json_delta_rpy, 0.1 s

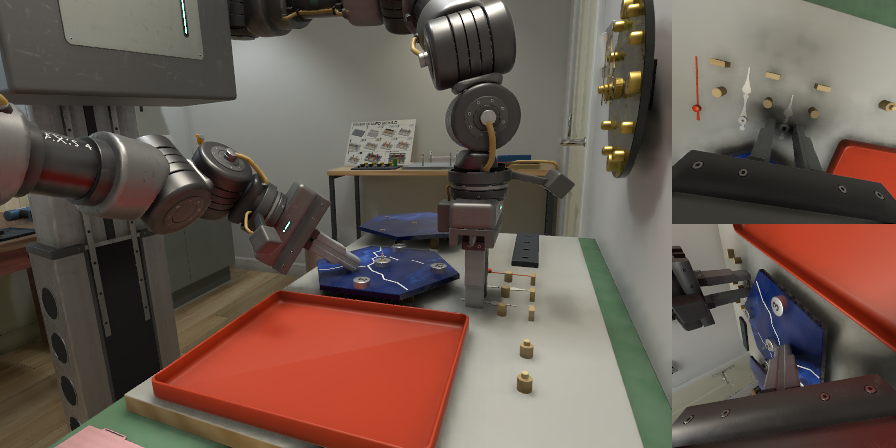R 429 75 55, 52 61 -60, -39 -45 -80, 0. L 594 107 29, 0 0 -100, 16 -99 0, 25. Base. Camera 737 -382 234, -57 79 -22, 82 57 -5

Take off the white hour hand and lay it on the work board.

{"left": {"position": {"x": 0.0, "y": -0.4, "z": 8.6}}}
